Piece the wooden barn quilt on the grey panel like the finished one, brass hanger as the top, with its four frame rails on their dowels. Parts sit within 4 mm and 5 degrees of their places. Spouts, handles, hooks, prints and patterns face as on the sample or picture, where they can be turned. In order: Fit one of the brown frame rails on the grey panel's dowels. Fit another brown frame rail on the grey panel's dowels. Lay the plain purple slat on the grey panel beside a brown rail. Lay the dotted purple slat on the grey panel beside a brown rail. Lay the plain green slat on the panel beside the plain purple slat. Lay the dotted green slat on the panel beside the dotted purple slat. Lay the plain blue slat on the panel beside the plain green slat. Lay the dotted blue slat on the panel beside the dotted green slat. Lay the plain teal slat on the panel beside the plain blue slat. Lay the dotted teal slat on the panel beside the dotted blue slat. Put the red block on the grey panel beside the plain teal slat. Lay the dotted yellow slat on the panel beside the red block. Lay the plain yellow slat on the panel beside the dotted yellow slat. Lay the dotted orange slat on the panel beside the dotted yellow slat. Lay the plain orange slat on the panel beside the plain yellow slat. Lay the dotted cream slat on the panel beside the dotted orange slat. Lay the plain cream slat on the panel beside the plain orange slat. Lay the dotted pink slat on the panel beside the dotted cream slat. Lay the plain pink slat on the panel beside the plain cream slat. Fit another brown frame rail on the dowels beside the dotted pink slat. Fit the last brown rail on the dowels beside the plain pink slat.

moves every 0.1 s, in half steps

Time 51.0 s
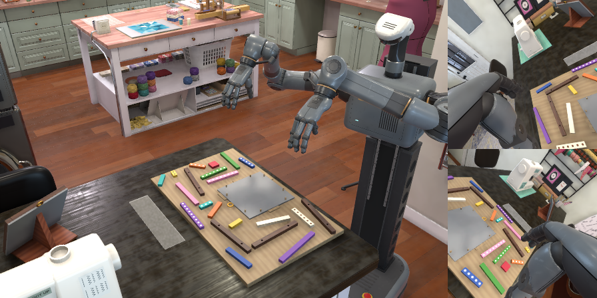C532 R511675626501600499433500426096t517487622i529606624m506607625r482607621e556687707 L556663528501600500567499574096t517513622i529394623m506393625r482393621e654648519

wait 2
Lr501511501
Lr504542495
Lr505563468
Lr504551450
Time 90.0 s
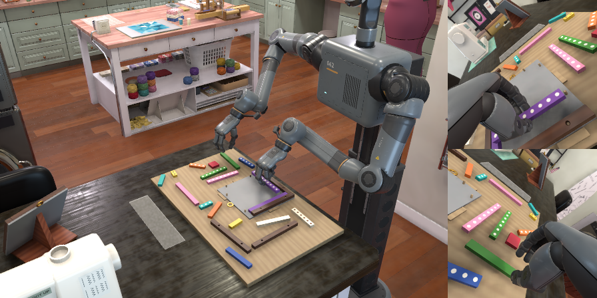C532 R495730629497600498414497450024t517527624i525567625m506567624r487540566e558644714 L532735577497600499583503556012t516469623i525440625m506439625r487458557e616700526

R514508473 L500516500499494502500t501492498i500505498m500503499r500499499
R517516468 L500518500t500497499i500502499m500501499r500499500
R515520472 L501516498t500501500i500499500m500499500r500501500
R509514482 L502512496t500501500i500499500m500499500r500501501
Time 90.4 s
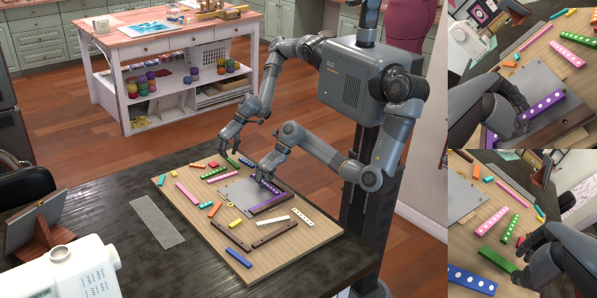C532 R498733622497600497414496450024t517527624i525567625m506567624r487540566e558652712 L532738577496600499581504558015t516470624i525439625m506438625r487458557e616700526

L502506496t500502500i500498500m500498500
L503502499t500502500i500497500m500497500
L503500499501500498500t500504500i501494500m500495500r500500501
R500500500 L498498499508500488500t501502500r500501505
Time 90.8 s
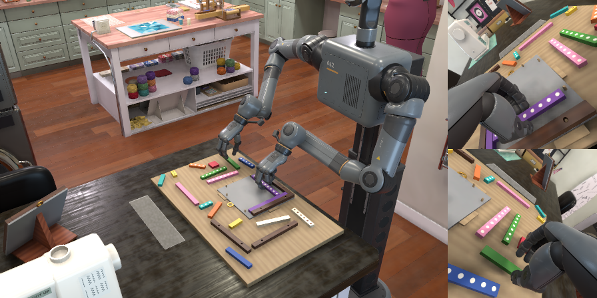C532 R498734622497600497414496450024t517527624i525567625m506567624r487540566e558654711 L532739576498600499582502558022t516473624i525434625m506434625r487458558e617700526

L495496497515500479500m500498500r500501505
L495494497518502473500r500501506
L496494495519502472500r500501505e481496506
L495494497519502472500
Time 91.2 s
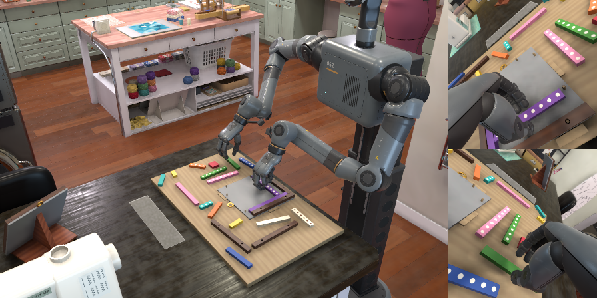C532 R498734622497600497414496450024t517527624i525567625m506567624r487540566e558654711 L532738576518597513580478556024t517474624i525432625m506433625r487460565e614700528

L498496499518502473500i500501500r500500502e475492501
L506496505511502483500e482490491
L515498510e495494488
L523500512e506500492
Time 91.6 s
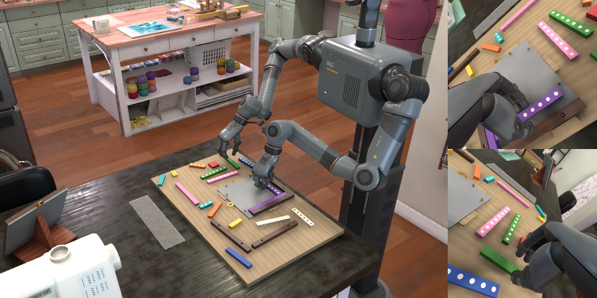C532 R498734622497600497414497450024t517527624i525567625m506567624r487540566e558654711 L534737578528594519578466553024t517474624i525433625m506433625r487460567e611699527

L523500512
L516500508
L507496504
L496484495
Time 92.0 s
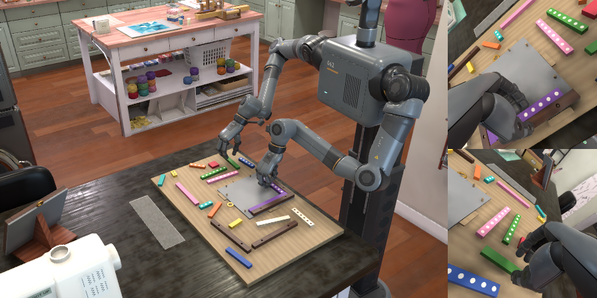C532 R498734622497600497414496450024t517527624i525567625m506567624r487540566e558654711 L537737579528594519578466553024t517474624i525433625m506433625r487460567e613699527

L486474488
L482474475498498504500
L484482458495496504500
L480488434495496506500
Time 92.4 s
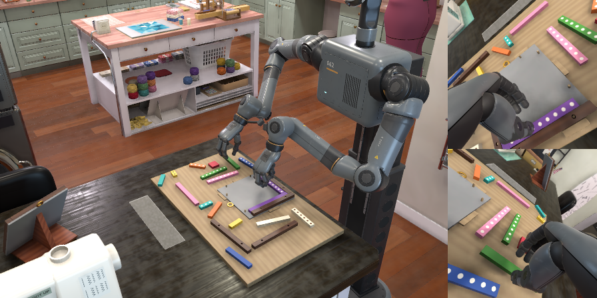C532 R498734622497600497414496450024t517527624i525567625m506567624r487540566e558654711 L533732572526595518577469555024t517474624i525433625m506433625r487460567e611698525

L474494415494496508500
L471498404494496508500
L472500402494496508500e513482453
L471500404493496510500e512480455
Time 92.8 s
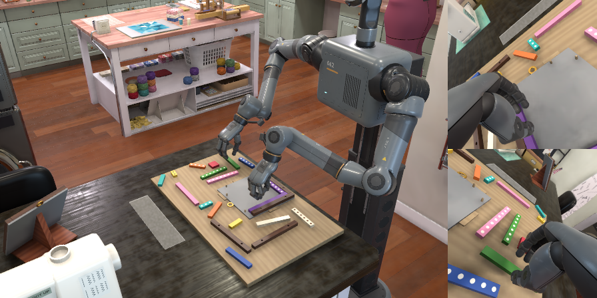C532 R498734622497600497414497450024t517527624i525567625m506567624r487540566e558654711 L526732551519597514577476559024t517474624i525433625m506433625r487460567e614695516

L470498406493496510500e516488470
L472498407494496508500e515492476
L473500405494496508500
L471500404493496510500
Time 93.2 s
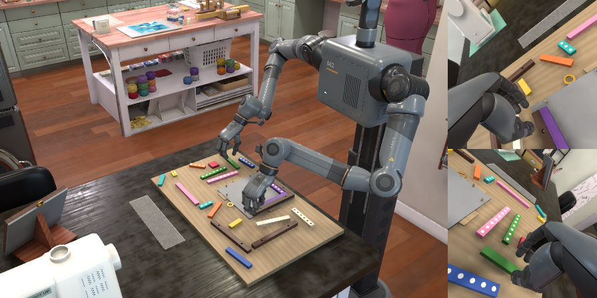C532 R498734622497600497414496450024t517527624i525567625m506567624r487540566e558654711 L520732530513599510577484562024t517474624i525433625m506433625r487460567e617692509

L471498404493496510500
L470498406493496510500
L471500404493496510500
L473500405492496507500
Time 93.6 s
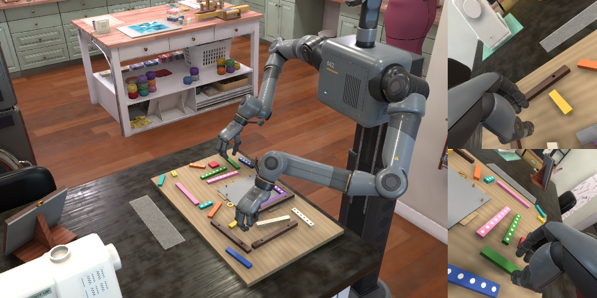C532 R498734622497600497414496450024t517527624i525567625m506567624r487540566e558654711 L513732509506600505576492565024t517474624i525433625m506433625r487460567e617689504

L472500407494496508500e494478477
L471504404493496510500e493478478
L474510408493496510500
L479514428494496508500
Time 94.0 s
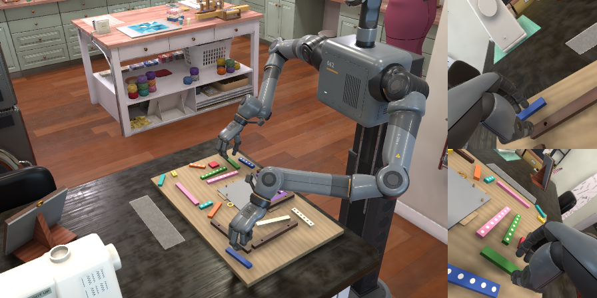C532 R498734622497600497414497450024t517527624i525567625m506567624r487540566e558654711 L506733489500600500574500567024t517474624i525433625m506433625r487460567e616684500

L485516451495496506500
L492510476
hold
L502500501499500502500
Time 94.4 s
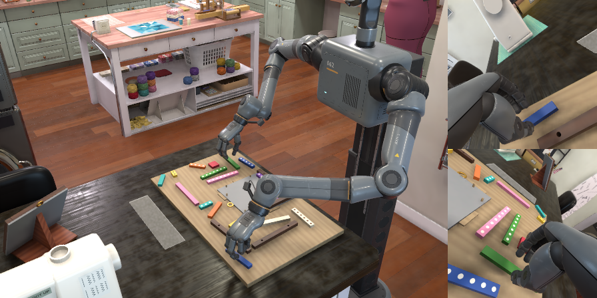C532 R498734622497600497414497450024t517527624i525567625m506567624r487540566e558654711 L505735485498600498573503568024t517474624i525433625m506433625r487460567e614684499

hold
L500500500
R500502500
R500512500
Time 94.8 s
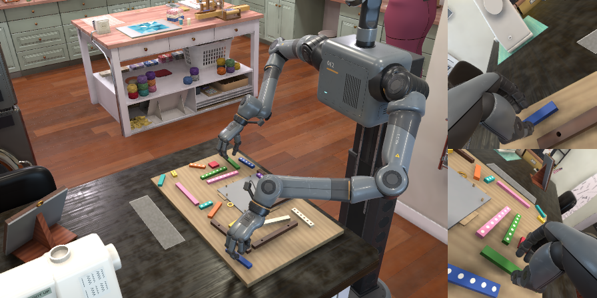C532 R498734622497600498414497450024t517527624i525567625m506567624r487540566e558654711 L505735485498600498573503568024t517474624i525433625m506433625r487460567e615684499

R500522500
R502524501
R503522499t500503500i500496500m500498500
R500514500t500505500i499494500m500495500
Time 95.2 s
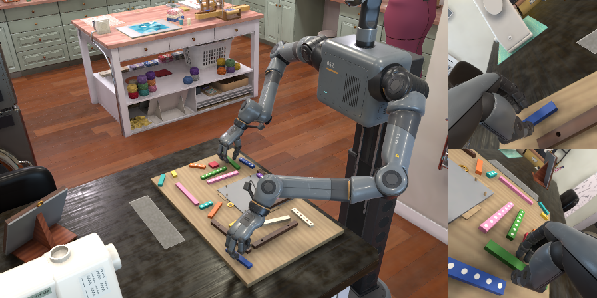C532 R498739622498600498414497450021t517528624i525565625m506566624r487540566e560658710 L505735485498600498573503568024t517474624i525433625m506433625r487460567e615684499

R498506499499500502500i499493499
Rt500504500i499494499m500495500
Rt500499500i500498500m500495500
Rt500501500i500499500m500499500
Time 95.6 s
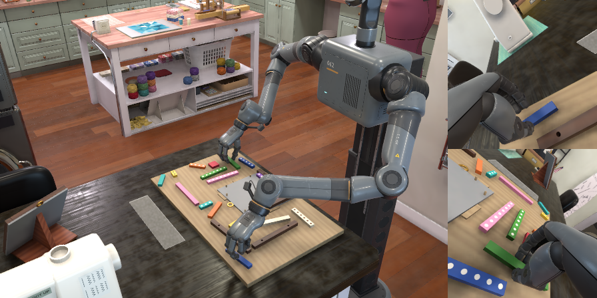C532 R498739622497600497414496450015t517529624i525561625m506561625r487540566e560659710 L505735485498600498573503568024t517474624i525433625m506433625r487460567e615684499

R502498501t501506498i500497499
R502486501t501511497i500496498m500499498r500500497
R501472498t501512497i500495498m500496498
R506468489500490500500t501510497r500500497
